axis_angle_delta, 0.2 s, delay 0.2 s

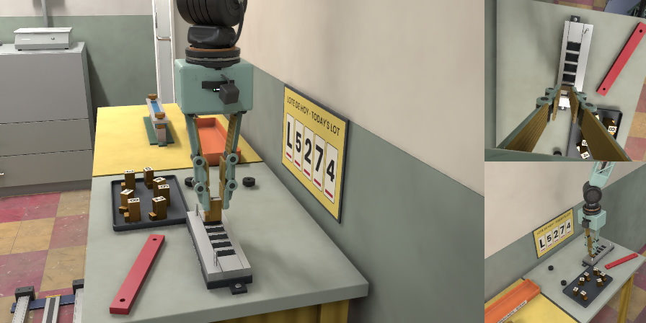R 476 -493 81, 0 0 -100, 1 100 0, 21. Camera -301 -327 443, 90 -25 -35, -27 -96 0

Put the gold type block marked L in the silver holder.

position: -0.1 0.1 -0.5; rotation: 0.29 -0.62 0.73 0.1; gripper: 1.6
